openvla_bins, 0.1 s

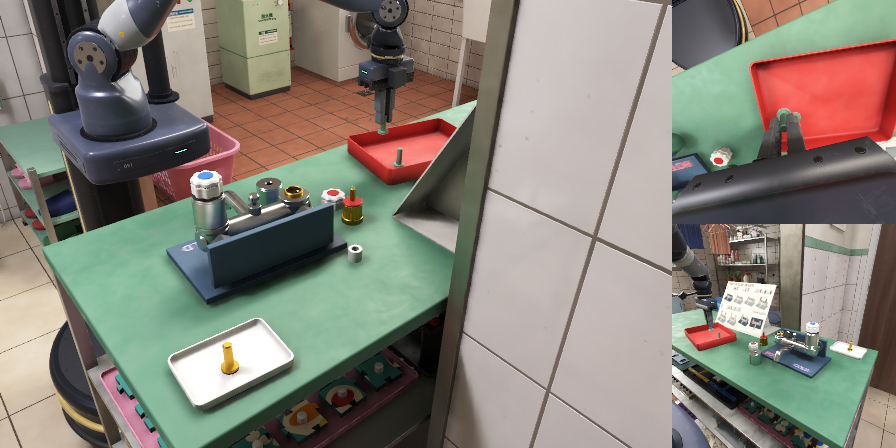R 101 -227 1190, -1 84 54, 81 -30 49, 10. Base. Camera 552, 1 -84 -54

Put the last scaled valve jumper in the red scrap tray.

130 129 133 128 128 128 0 128 128 128
